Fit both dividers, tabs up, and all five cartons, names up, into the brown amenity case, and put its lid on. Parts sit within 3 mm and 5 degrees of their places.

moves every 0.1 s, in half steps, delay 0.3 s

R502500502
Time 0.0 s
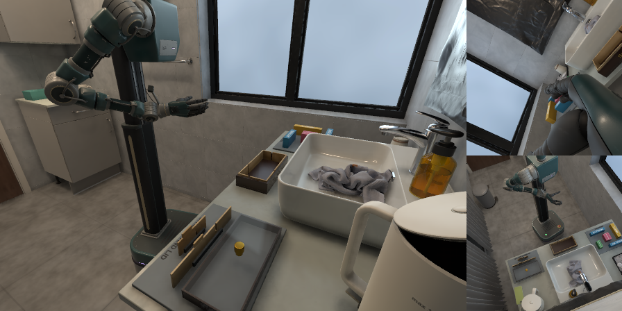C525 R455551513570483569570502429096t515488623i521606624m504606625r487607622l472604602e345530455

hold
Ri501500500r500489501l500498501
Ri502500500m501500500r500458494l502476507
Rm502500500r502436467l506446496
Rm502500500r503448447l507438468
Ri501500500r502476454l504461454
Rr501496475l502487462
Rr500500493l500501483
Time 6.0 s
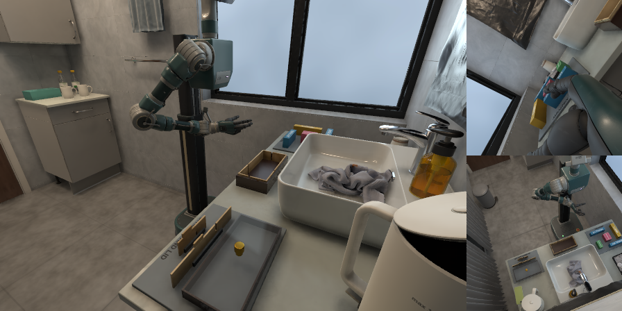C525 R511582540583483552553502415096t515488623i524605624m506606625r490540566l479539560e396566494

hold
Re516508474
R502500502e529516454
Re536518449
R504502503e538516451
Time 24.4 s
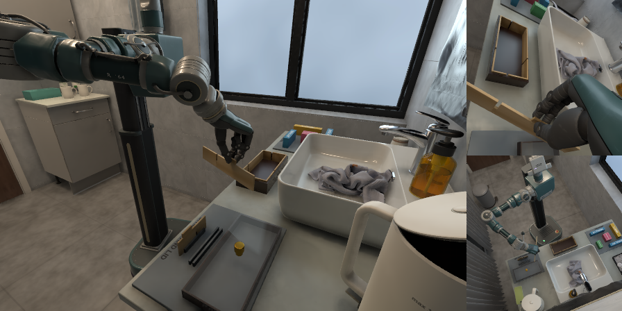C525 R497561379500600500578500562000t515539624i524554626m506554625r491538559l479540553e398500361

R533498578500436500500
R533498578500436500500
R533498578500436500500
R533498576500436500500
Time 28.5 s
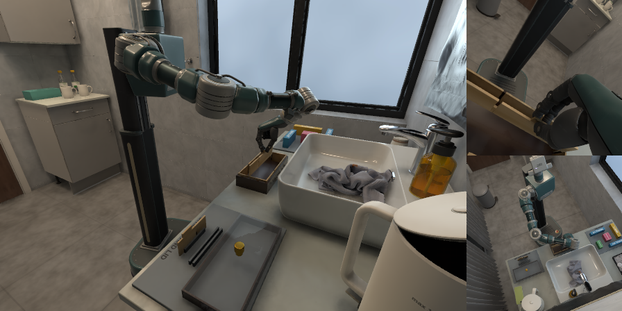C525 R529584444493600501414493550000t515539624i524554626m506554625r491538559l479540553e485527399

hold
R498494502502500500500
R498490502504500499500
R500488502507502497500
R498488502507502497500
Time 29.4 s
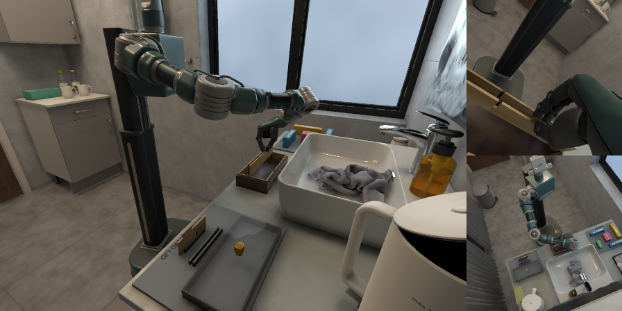C525 R529583443494600505414492551000t515539624i524554626m506554625r491538559l479540553e484527398

hold
R499500504498502502500
hold
R498498502
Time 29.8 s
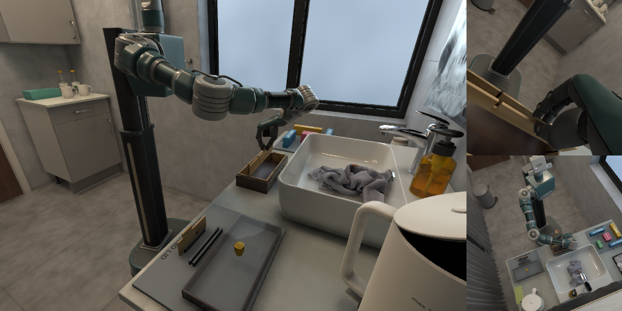C525 R529581443496600508414492551000t515539624i524554626m506554625r491538559l479540553e483527397

hold
hold
hold
R499498504495500503500
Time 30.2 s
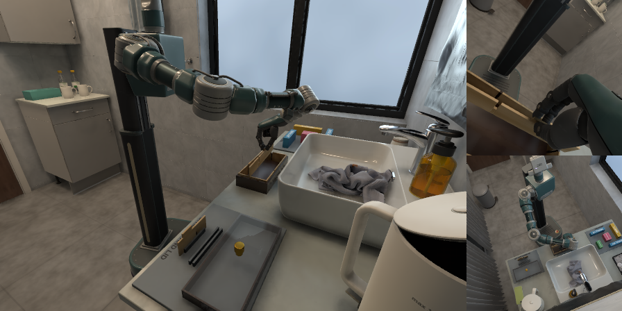C525 R529581444495600508415492551000t515539624i524554626m506554625r491538559l479540553e483527397

R499498504493500505500
R499500504493500503500
R498500502496500501500
R498500502496498501500
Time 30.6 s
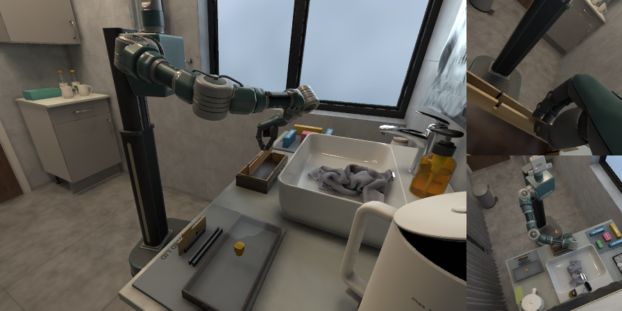C525 R528581443494600506415491551000t515539624i524554626m506554625r491538559l479540553e484527397

hold
R499498504500500500500
hold
hold
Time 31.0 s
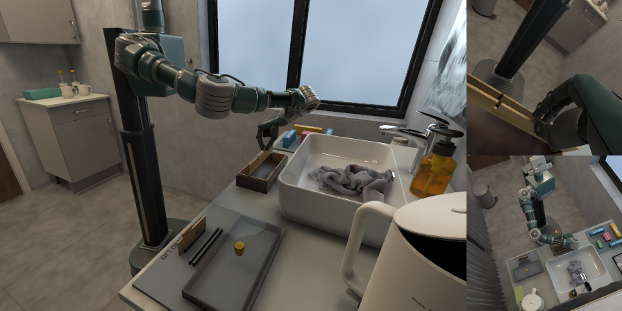C525 R528582443492600503415492551000t515539624i524554626m506554625r491538559l479540553e485527399

hold
hold
hold
R498502502
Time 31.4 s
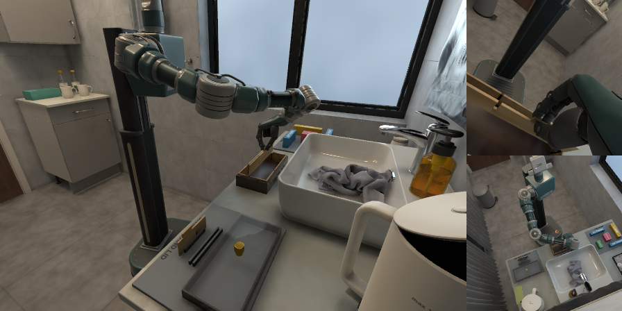C525 R529581443492600503415492551000t515539624i524554626m506554625r491538559l479540553e485527399

R498506502
R498508502
R497508504
R497508504
R498508502
R498506502
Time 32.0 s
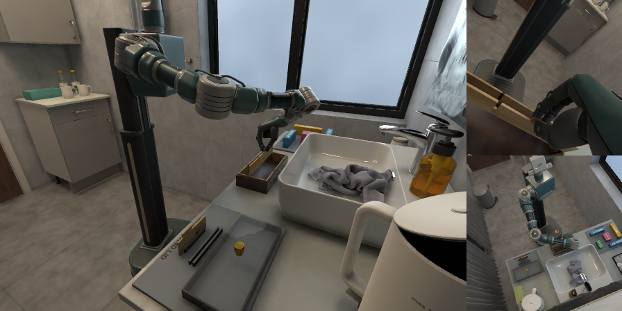C525 R529582443492600503415492551000t515539624i524554626m506554625r491538559l479540553e485527399

hold
R500500502
hold
hold
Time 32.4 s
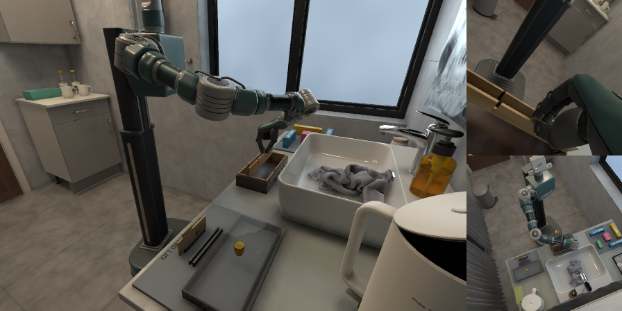C525 R528584443492600503415491551000t515539624i524554626m506554625r491538559l479540553e485528400

R498510502
R498522502e505504507
R497528504
R499526504
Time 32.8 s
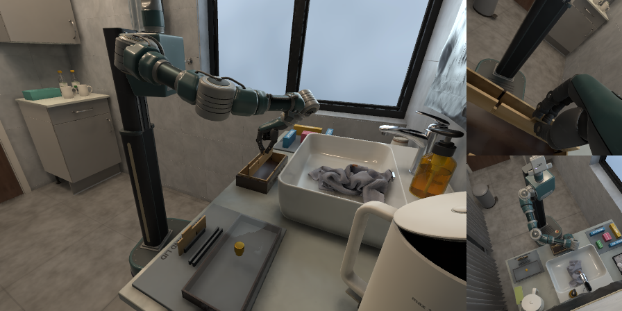C525 R529585443492600503415492551000t515539624i524554626m506554625r491538559l479540553e485528400

R498522502
R498514502
R497506504
hold
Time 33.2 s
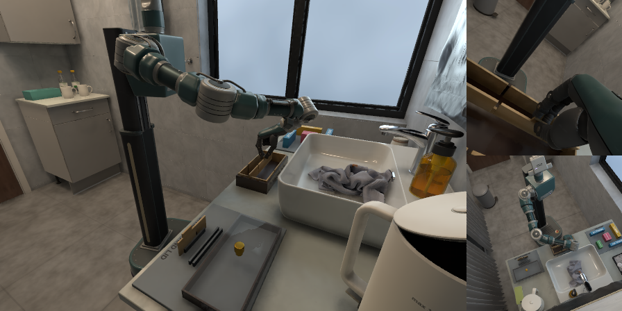C525 R529590443492600503415492551000t515539624i524554626m506554625r491538559l479540553e485530401

R498500502
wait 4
R500500500
hold
hold
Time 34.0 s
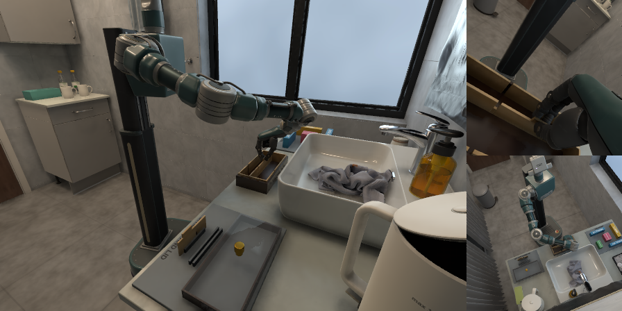C525 R529592443492600503415492551000t515540624i524554626m506554625r491538559l479540553e485531401

R498500502
hold
Rt501505498i499497499m500498499
R498498502t500501500i500500501m500499500
Rt500499500i500501500m500501500
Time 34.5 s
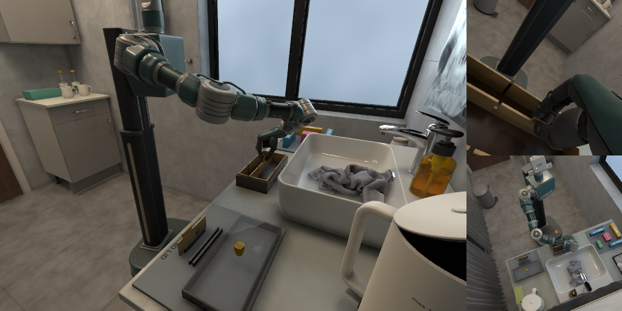C525 R529592443492600503415492551000t515540624i524554626m506554625r491538559l479540553e485531401

R498496502t500499500i500502500m500502500
Rt500498500i500505500m500503500
Rt500497500i500503500m500503500
R498486502500502500500t500493500i500508499m500507500r500500502l500500502
R496468499500504498500t501494500i500505499l500499504
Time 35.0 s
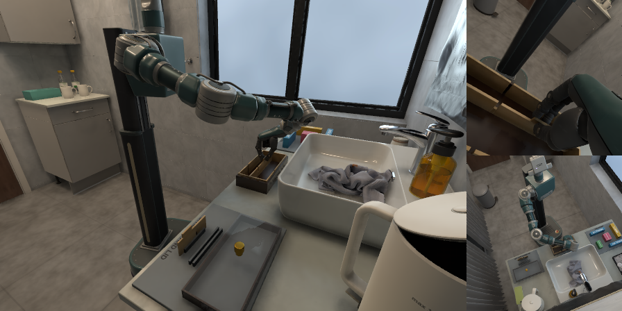C525 R529592443492600503415492551003t514538624i524556626m506556626r491538559l479540553e485531401

R490454486503514492500r500501505
R478444468508530485500l500500504
R467450453511546479500m501500500r500501502l500500502e411482394
R458468443512554473500r500501501l500500502e385486390
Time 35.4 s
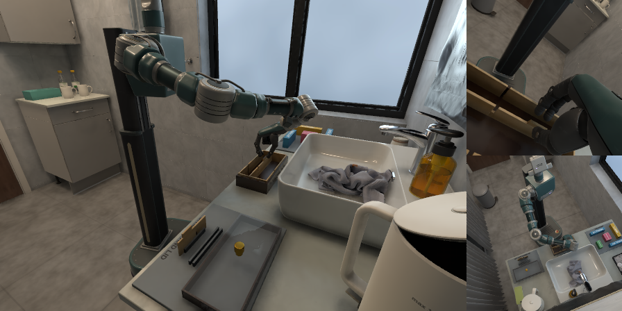C525 R528588443493600503416492554016t515532624i524563625m506563626r491538561l479539556e484530400

R456486443511558469500r500501501e369492402
R458496445509560469500e359490416
R458500445505558468500r499501501e356482432
R458502445499558467500e356470446
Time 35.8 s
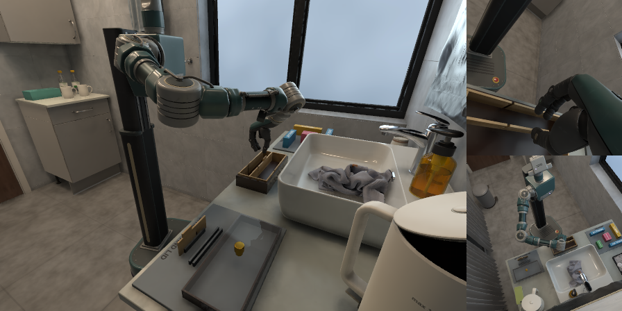C525 R522579432513599510439501579018t515531624i524563625m507563626r491539564l478539559e466526379

R458502445495558467500
R458502445491558466500
R461502450488554470500
R466502457488548474500
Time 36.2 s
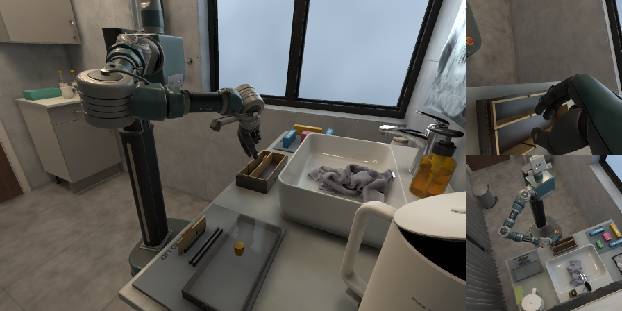C525 R513579419539592498481510598018t515531624i524563625m507563626r490540566l478539560e435522363

R470502457485546478500
R468500455485548482500
R467500453486552486500
R468500447491556493500
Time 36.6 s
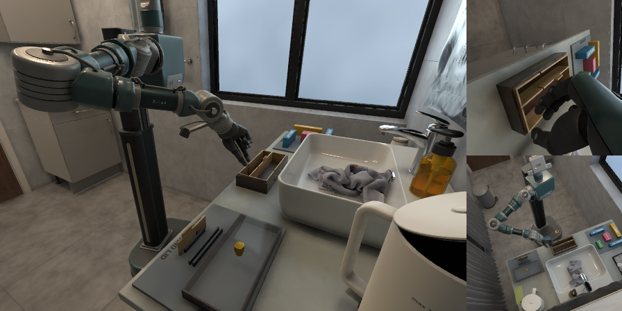C525 R506579406552580472522519596018t515531624i524563625m507563626r490540566l478539560e412513360

R467498438498562500500
R467496434507566505500
R467496436517564507500
R467496436525562508500
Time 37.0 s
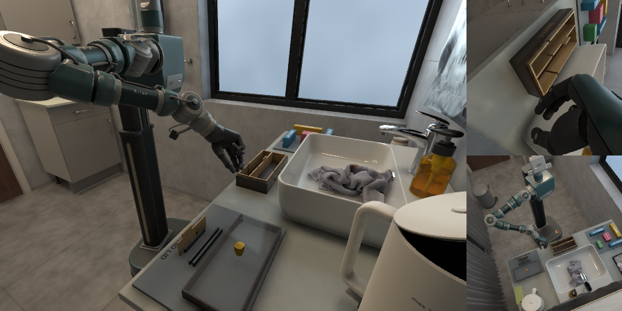C525 R498579394542574447558523578018t515531624i524563625m507563626r490540566l478539560e402507361

R467496436529560506500
R467496434532560505500
R467498436532558501500
R465498436531558497500e459478514
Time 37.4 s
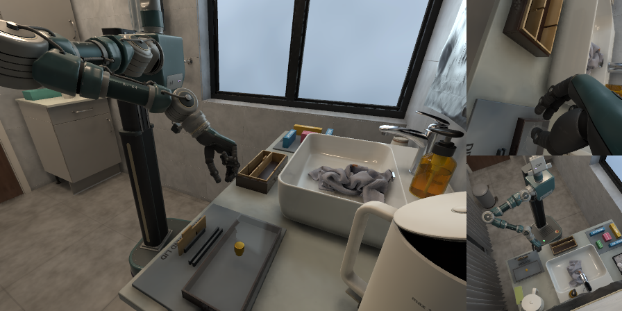C525 R490579381515582444585519550018t515531624i524563625m507563626r490540566l478539560e397502362

R463498434531558495500e459480516
R462498432532558491500
R461498434530558488500
R463502438526554486500
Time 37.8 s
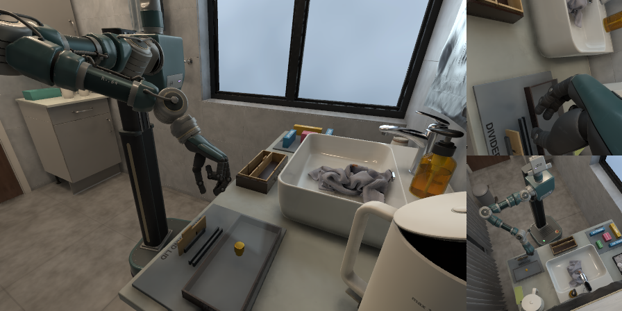C525 R481579366492594467599510507018t515531624i524563625m507563626r490540566l478539560e390496364

R464506442522548485500
R471512453516538486500
R480516471510526489500
R490514486505514495500
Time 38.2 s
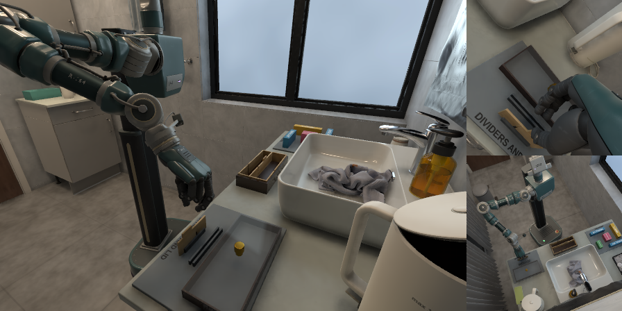C525 R473579352494600493594503467018t515531624i524563625m507563626r490540566l478539560e382491368

R496508497502506498500
R500502502
hold
hold
